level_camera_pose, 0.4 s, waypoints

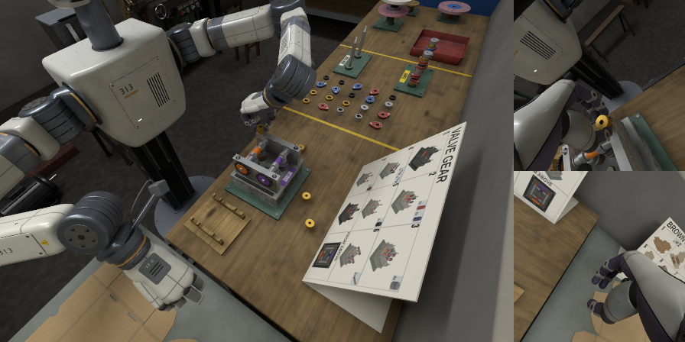R -170 520 112, 0 100 0, 83 0 -56, 24, tips 15 27 124, 23 66 126, 7 67 125, -9 40 66, -21 39 59. L -19 490 528, 0 100 1, 82 0 -58, 18, tips 17 -28 124, 24 -60 126, 6 -62 126, -10 -43 56, -22 -42 51. Camera 657, -5 80 60, 100 6 0
R457630278500600500583500444024t500500500i500500500m500500500r500500500l500500500 L495623382500600501582500442018t500500500i500500500m500500500r500500500l500500500

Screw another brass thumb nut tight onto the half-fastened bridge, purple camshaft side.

R458630278500600500583500444024l500500499 L496623382500600501582500442024t500502500i500497500m500497500
